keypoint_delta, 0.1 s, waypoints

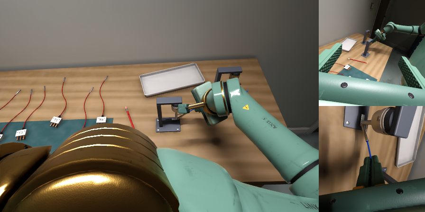R 91 531 374, -19 85 49, -40 -52 76, 2. L -502 297 208, 93 7 37, 37 -5 -93, 110. Base. Camera 1457, -5 81 59, 100 6 0

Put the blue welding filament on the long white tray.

R516483502498497502502502495 L499501501500499498503499499 B500500500
